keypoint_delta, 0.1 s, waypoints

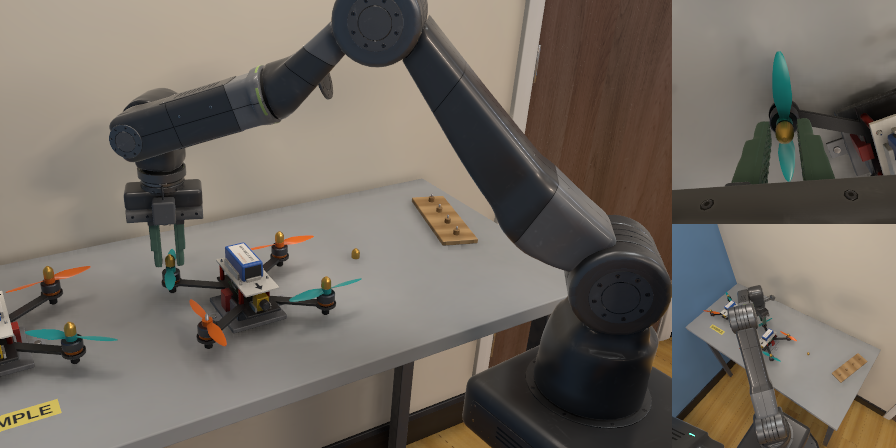R -244 547 961, 0 100 0, 98 0 19, 22. Camera 624, 1 45 89, 100 -3 0

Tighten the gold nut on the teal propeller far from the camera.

R500500500513501503487501498
